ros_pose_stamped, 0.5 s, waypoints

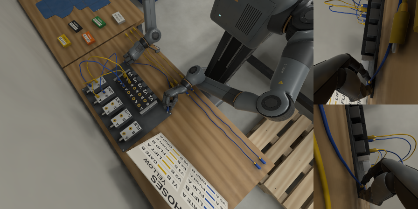R 556 -326 22, 58 -48 -66, 80 49 35, 0, tips 16 35 124, 25 60 125, 6 44 75, -13 40 66. L 555 67 23, 61 47 -63, -77 52 -36, 0, tips 17 -35 124, 25 -60 125, 6 -44 75, -13 -40 67. Base. Camera 729 240 754, -18 -29 -94, -78 62 -5
right_pose: {position: {x: 0.5564, y: -0.3258, z: 0.0222}, orientation: {x: 0.503, y: 0.758, z: -0.045, w: 0.413}}
right_gripper: {position: 0.0000}
right_thumb: {thumb_x: 0.0163, thumb_y: 0.0354, thumb_z: 0.1237}
right_index: {index_x: 0.0247, index_y: 0.0603, index_z: 0.1250}
right_middle: {middle_x: 0.0056, middle_y: 0.0436, middle_z: 0.0746}
right_ring: {ring_x: -0.0131, ring_y: 0.0405, ring_z: 0.0664}
left_pose: {position: {x: 0.5546, y: 0.0671, z: 0.0229}, orientation: {x: -0.488, y: 0.760, z: 0.037, w: 0.428}}
left_gripper: {position: 0.0004}
left_thumb: {thumb_x: 0.0168, thumb_y: -0.0348, thumb_z: 0.1236}
left_index: {index_x: 0.0246, index_y: -0.0597, index_z: 0.1249}
left_middle: {middle_x: 0.0056, middle_y: -0.0437, middle_z: 0.0746}
left_ring: {ring_x: -0.0131, ring_y: -0.0404, ring_z: 0.0666}
base: {forward: 0.0000, left: 0.0000, turn_left: 0.000}

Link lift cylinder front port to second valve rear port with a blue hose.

right_pose: {position: {x: 0.5414, y: -0.3263, z: 0.0498}, orientation: {x: 0.520, y: 0.752, z: -0.039, w: 0.403}}
right_thumb: {thumb_x: 0.0180, thumb_y: 0.0446, thumb_z: 0.1212}
right_index: {index_x: 0.0236, index_y: 0.0497, index_z: 0.1219}
right_middle: {middle_x: 0.0056, middle_y: 0.0437, middle_z: 0.0694}
right_ring: {ring_x: -0.0132, ring_y: 0.0405, ring_z: 0.0612}
left_pose: {position: {x: 0.5531, y: 0.0679, z: 0.0479}, orientation: {x: -0.502, y: 0.758, z: 0.029, w: 0.417}}
left_gripper: {position: 0.0000}
left_thumb: {thumb_x: 0.0198, thumb_y: -0.0558, thumb_z: 0.1156}
left_index: {index_x: 0.0236, index_y: -0.0407, index_z: 0.1159}
left_middle: {middle_x: 0.0056, middle_y: -0.0437, middle_z: 0.0694}
left_ring: {ring_x: -0.0132, ring_y: -0.0405, ring_z: 0.0614}
base: {forward: 0.0001, left: -0.0001, turn_left: 0.000}
